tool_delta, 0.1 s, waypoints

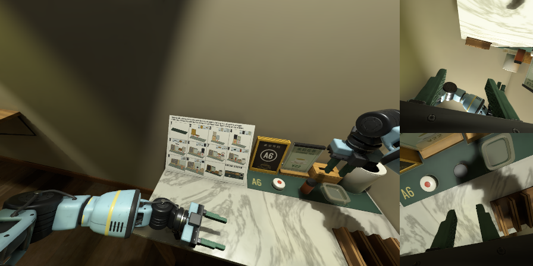R 483 421 315, 1 100 0, 93 0 -37, 32. L 70 531 160, 96 18 -22, 22 0 98, 63. Base. Camera 633, 0 62 79, 100 0 0

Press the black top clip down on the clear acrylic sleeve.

R500500500500500500500 L500500500501501500500 B566495499
